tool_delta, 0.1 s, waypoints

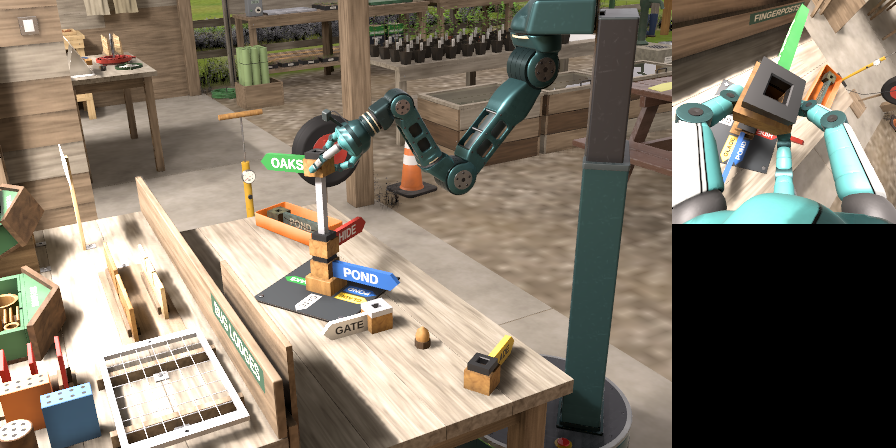R -47 525 1735, -61 66 44, 58 -1 82, 48, tips 0 -59 155, 16 9 156, -17 10 155. Base. Camera 892, -2 38 93, 100 5 0

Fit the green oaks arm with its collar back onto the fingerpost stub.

R477500522500500499485t500533496i487492494m508496497 B499500500
